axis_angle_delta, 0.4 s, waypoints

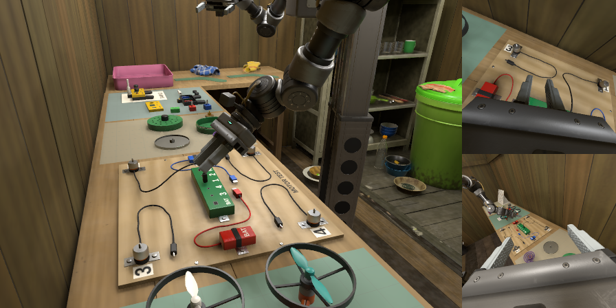R 424 -163 441, 25 94 -25, 97 -24 7, 110. L 361 585 134, 68 36 -64, 51 -86 6, 27. Base. Camera 251 1223 449, 6 -91 -41, -100 -7 0

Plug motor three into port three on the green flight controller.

right position: 0.0 -0.1 0.0
left position: 2.6 8.0 -2.9; rotation: -0.21 0.21 0.96 28.8
base: 0.0 0.0 0.0
